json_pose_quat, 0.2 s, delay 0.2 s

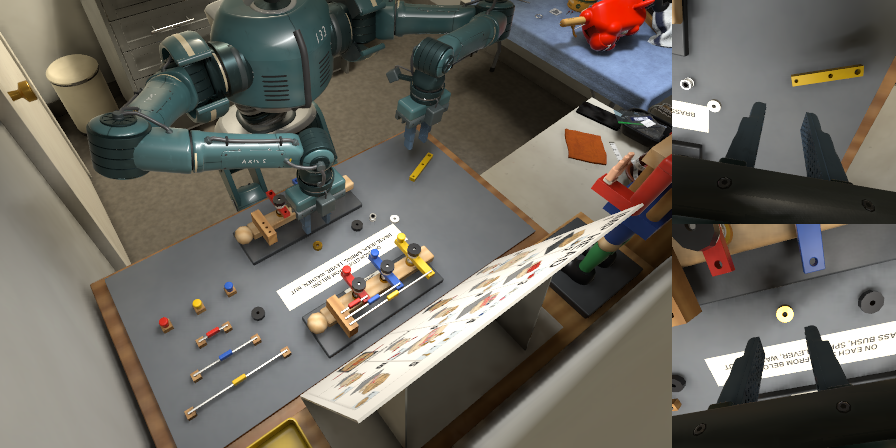R 397 -137 966, -1 0 -100, 0 100 0, 38. L 362 162 1018, 1 1 -100, 1 100 1, 34. Base. Camera 857 -430 1699, -48 36 -80, 58 82 2
{"right": {"position": [0.397, -0.137, 0.966], "rotation": [0.004, -0.001, -1.000, -0.001], "gripper": 0.038}, "left": {"position": [0.362, 0.162, 1.018], "rotation": [0.005, 0.005, 1.000, 0.003], "gripper": 0.034}, "base": [0.000, 0.000, 0.000]}

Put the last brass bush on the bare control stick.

{"right": {"position": [0.398, -0.137, 0.910], "rotation": [-0.002, 0.002, -1.000, -0.003]}}
